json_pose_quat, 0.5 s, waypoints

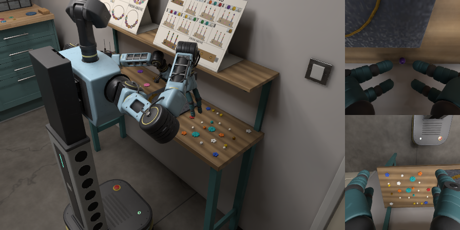R 251 -351 1071, 0 0 -100, 0 100 0, 112, tips 19 -66 131, 19 66 131, -19 66 131, -19 -66 131. L 599 121 839, 51 2 -86, -3 100 1, 28, tips 19 22 109, 19 -22 109, -19 -22 109, -19 22 109. Base. Camera -415 -1040 1706, 53 61 -58, 76 -65 1
{"right": {"position": [0.251, -0.351, 1.071], "rotation": [0.001, -0.001, -1.000, -0.002], "gripper": 0.112, "thumb": [0.019, -0.066, 0.131], "index": [0.019, 0.066, 0.131], "middle": [-0.019, 0.066, 0.131], "ring": [-0.019, -0.066, 0.131]}, "left": {"position": [0.599, 0.121, 0.839], "rotation": [0.267, -0.012, 0.964, 0.006], "gripper": 0.028, "thumb": [0.019, 0.022, 0.109], "index": [0.019, -0.022, 0.109], "middle": [-0.019, -0.022, 0.109], "ring": [-0.019, 0.022, 0.109]}, "base": [0.000, 0.000, 0.000]}

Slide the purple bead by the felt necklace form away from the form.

{"right": {"position": [0.251, -0.352, 1.071], "rotation": [0.000, 0.000, -1.000, 0.001]}, "left": {"position": [0.593, 0.119, 0.822], "rotation": [0.025, -0.011, 1.000, -0.001], "thumb": [0.019, 0.022, 0.108]}}
